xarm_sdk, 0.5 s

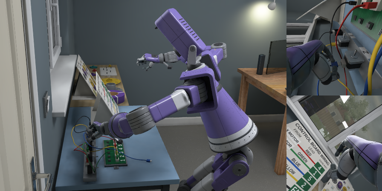R 468 -424 335, 71 -7 -70, 65 44 62, 14, tips 17 27 106, 17 67 108, 7 43 74, -10 40 66. L 601 176 93, 78 21 -59, -34 93 -12, 5, tips 18 -33 106, 19 -59 108, 6 -45 62, -10 -43 55. Base. Camera 0 1576 843, 20 -92 -32, -97 -22 3
right.set_servo_cartesian([467.5, -424.0, 334.6, 138.5, 21.3, 106.4])
right.set_gripper_position(123)
right.move_thumb(17.5, 26.6, 106.4)
right.move_index(17.2, 67.5, 107.8)
right.move_middle(6.6, 43.4, 74.3)
right.move_ring(-9.9, 40.5, 66.2)
left.set_servo_cartesian([600.7, 176.0, 92.9, -168.3, 52.7, -150.6])
left.set_gripper_position(40)
left.move_thumb(17.8, -32.7, 106.5)
left.move_index(18.8, -59.2, 108.3)
left.move_middle(6.5, -45.2, 62.2)
left.move_ring(-9.8, -43.0, 55.3)
base.move(0.0, 0.0, 0.0)

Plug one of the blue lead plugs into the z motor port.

right.set_servo_cartesian([467.4, -424.0, 334.4, 138.5, 21.3, 106.4])
right.set_gripper_position(124)
right.move_thumb(16.8, 26.2, 106.7)
right.move_index(17.1, 68.1, 107.5)
right.move_middle(6.6, 43.5, 74.4)
right.move_ring(-9.9, 40.6, 66.2)
left.set_servo_cartesian([600.4, 174.7, 89.5, -166.7, 54.0, -150.4])
left.set_gripper_position(0)
left.move_thumb(17.9, -40.6, 102.6)
left.move_index(20.4, -49.1, 102.4)
left.move_middle(6.5, -45.4, 62.8)
left.move_ring(-9.9, -43.1, 55.2)
